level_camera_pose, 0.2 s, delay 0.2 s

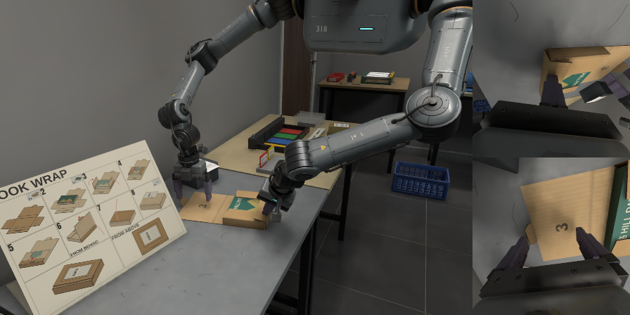R -155 548 992, 4 100 1, 97 -4 -25, 94. L 80 542 884, -23 82 53, -90 -39 22, 0. Base. Camera 1392, -1 38 92, 100 2 0
R461637498504600501597496475094 L520636471477582553410461522000 B500500500

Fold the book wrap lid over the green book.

R456641499 L521639471478583552410463522000
